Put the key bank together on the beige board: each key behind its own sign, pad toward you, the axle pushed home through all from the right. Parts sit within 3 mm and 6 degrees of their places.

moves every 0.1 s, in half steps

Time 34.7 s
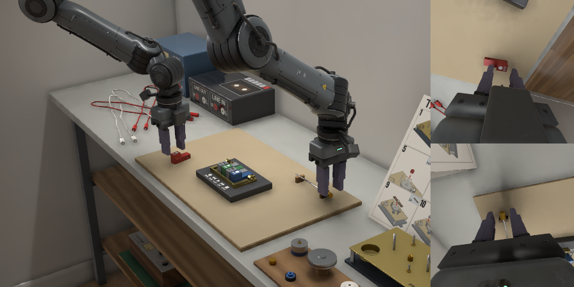C525 R556693589500600500414500449035e505586539 L460691650500600500423500436038e386587660

R500524500 L502520501
R498518499 L500514500
R502508499 L499508498
R502504499 L502504499
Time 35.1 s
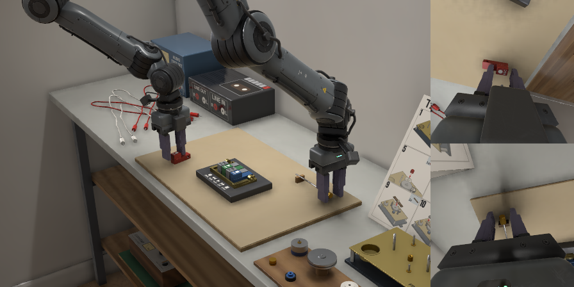C525 R556697589500600500414500449035e507585542 L460695650500600500423500436038e388588660

hold
hold
R498500499500498500465 L500500500500500500475
hold
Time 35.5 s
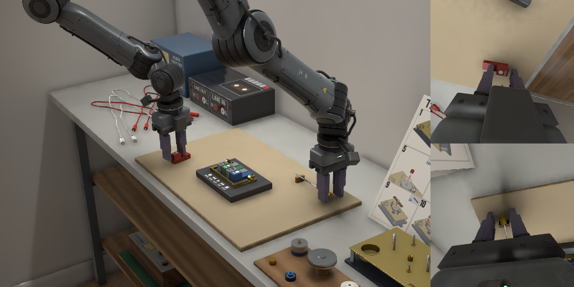C525 R556697589500600500415500448035e507585542 L460695650500600500423500436038e388588660

hold
hold
hold
hold
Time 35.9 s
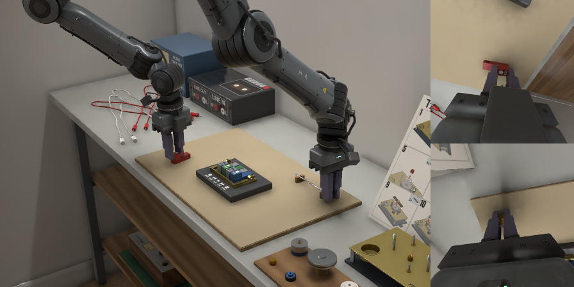C525 R556697589500600500415500448012e507585542 L460695650500600500423500436023e388588660

hold
hold
R500484500 L500482500
R493468496 L503462497
R461472479500502500500 L519448480501504502500
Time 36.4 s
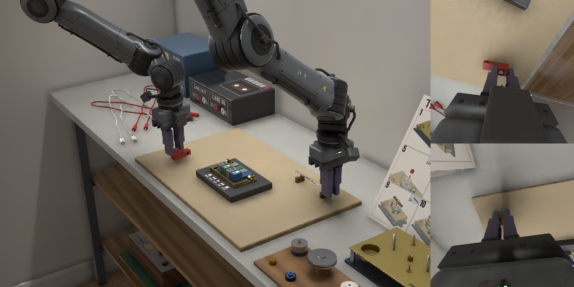C525 R555694589500600500415500448012e505586538 L461691650500600500423500436023e386587660

R427484462 L541444462501508502500
R410494450 L566460445500510500500
R410500452e424512427 L582482434500514500500
R424502463 L589492430500514500500
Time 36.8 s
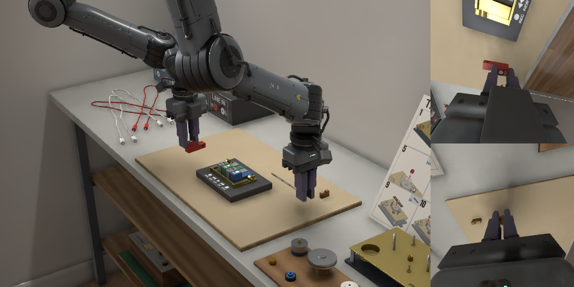C525 R538692580500600500414500448012e489590522 L474683639500600500418500442023e395590656

R439504475 L582496430500514500500
R463504487 L566502438500510500500
R482504495 L547508450
L525508468499502498500
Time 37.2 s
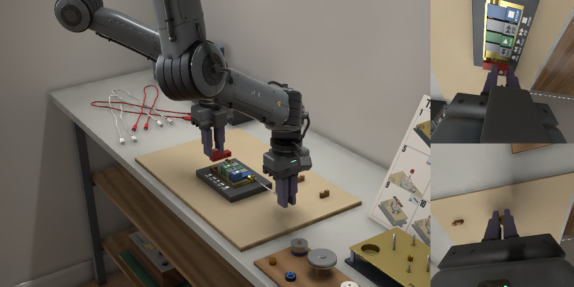C525 R529692576500600500414500448012e483590516 L489683626499600500415499448023e411592651

R498500499 L510506485
L503504495500500500500
hold
hold
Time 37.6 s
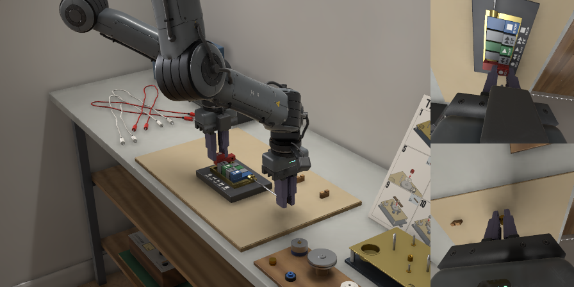C525 R528692576500600500414500448012e483590516 L490684623500600500414500448023e413592650

hold
L498500501
hold
hold
L498500501
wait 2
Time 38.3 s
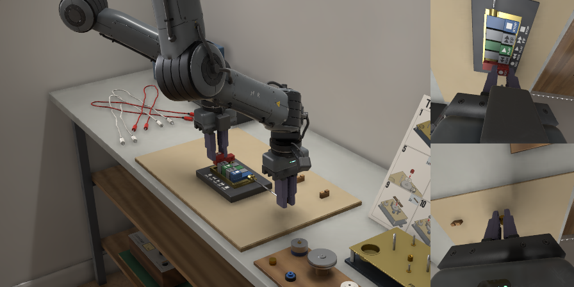C525 R528692576500600500414500448012e483590516 L490684624500600500414500448023e413592650

hold
R499500504 L500506500
R496500507 L500514500
R496500507 L500518500
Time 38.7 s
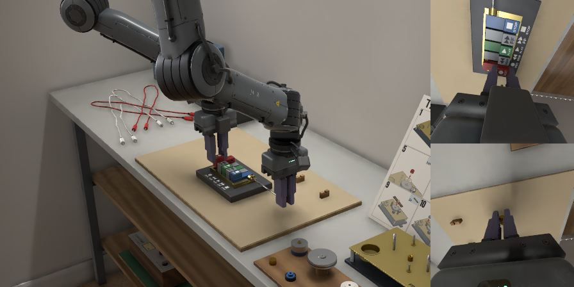C525 R528692577500600500414500449012e483590516 L490686624500600500414500448023e413592650

R496500507 L500518500
R496500507 L500514500
R495500505 L500508500500500500510
R497500503 L500504500500500500509
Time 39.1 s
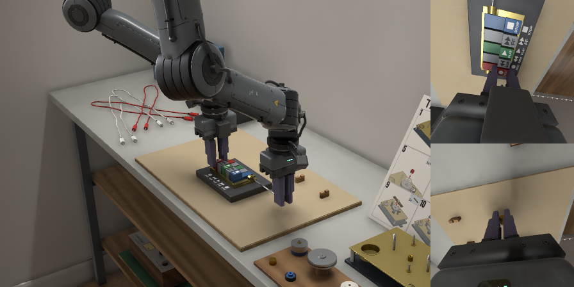C525 R527692578500600500414500448012e483590517 L490688624500600500414500448023e415592650

hold
hold
hold
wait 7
R495500512 L497486503
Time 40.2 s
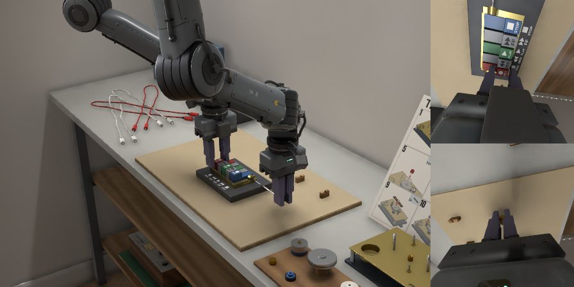C525 R527692578500600500414500448012e483590517 L490689624500600500414500448032e415592650

R486500525 L496470509
R477500537 L491460529
R475498544 L490456548500500500540
R472500549 L489458559500500500540
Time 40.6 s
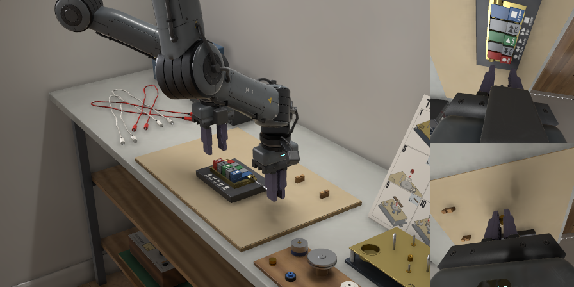C525 R523692585500600500414500448012e483591520 L488680629500600500414500448032e409592652

R472500549 L490462561500500500540
R473500545 L489468553500500500540
R473500545 L491476542500500500540
R476498540 L495486528501500502540
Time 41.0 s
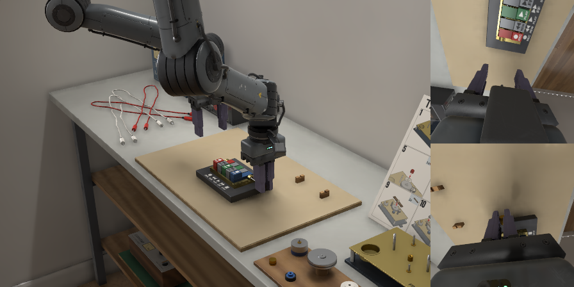C525 R517692596500600500414500448012e482592526 L486673641500600500414500448067e403592652

R482498532 L500492515501500502527
R486500525 L501496502500500500500
R489500520 L500500500
R492500515
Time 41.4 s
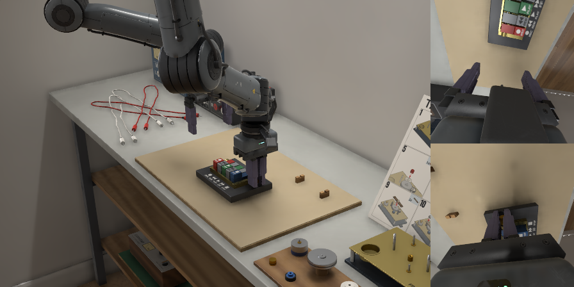C525 R513692602500600500414500448012e482592530 L486672643500600500414500448094e402592651

R496500509
R496500507
hold
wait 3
L499498504
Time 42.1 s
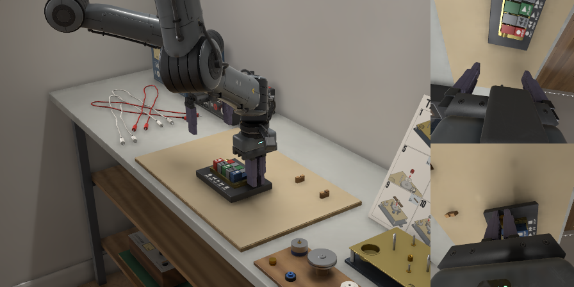C525 R513692602500600500414500448012e482592531 L486672643500600500414500448094e402592651

hold
L499500502
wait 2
R496500507500500500512
hold
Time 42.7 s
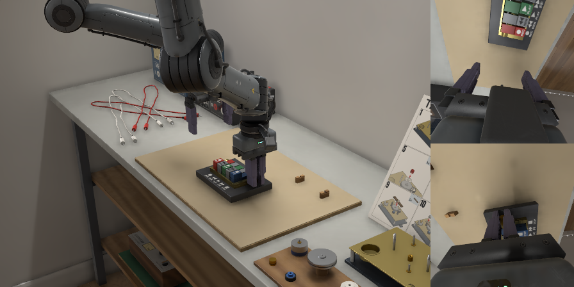C525 R513692602500600499414500448012e483592531 L486672643500600500414500448094e402592651

hold
hold
hold
hold
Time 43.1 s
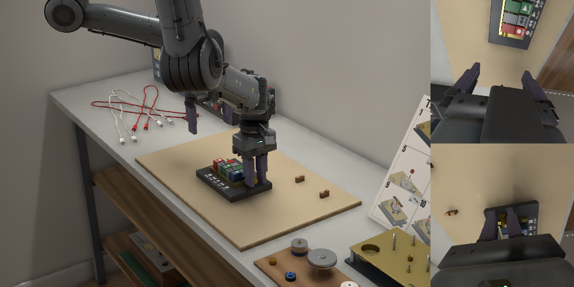C525 R513692603500600499414500448023e483592531 L486672643500600500414500448094e402592651

R496498501
R500486494
R508470485
R517448471
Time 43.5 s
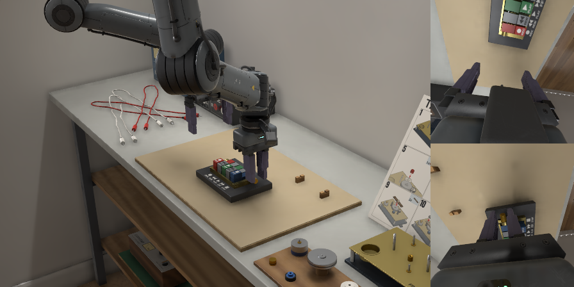C525 R514687601500600500414500448024e482592529 L486672643500600500414500448094e402592651

R522430461500500500540
R521434463500500500540
R517450472500500500540
R510470485500500500540
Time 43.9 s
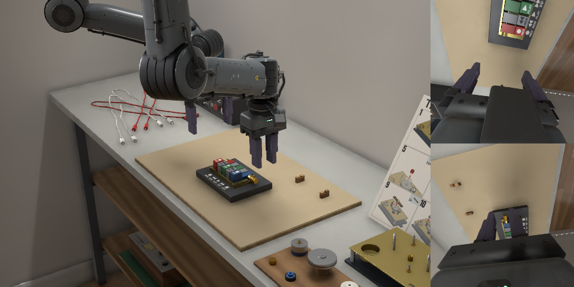C525 R518674594500600500414500448038e475592521 L486672643500600500414500448094e402592651

R504486493500500500540
R501494498
hold
hold
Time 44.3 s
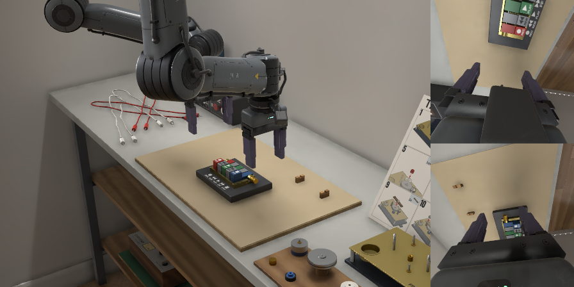C525 R518673593500600500414500448070e474592521 L486672643500600500414500448094e402592651

hold
hold
hold
hold
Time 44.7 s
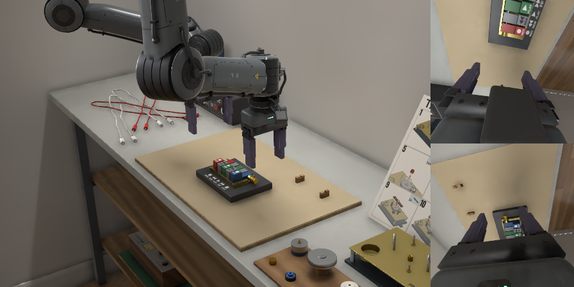C525 R518673593500600500414500448070e474592521 L486672643500600500414500448094e402592651

hold
hold
hold
hold
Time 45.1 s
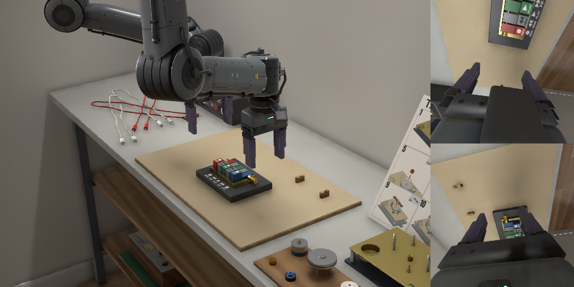C525 R518673593500600500414500448070e474592521 L486672643500600500414500448094e402592651

done
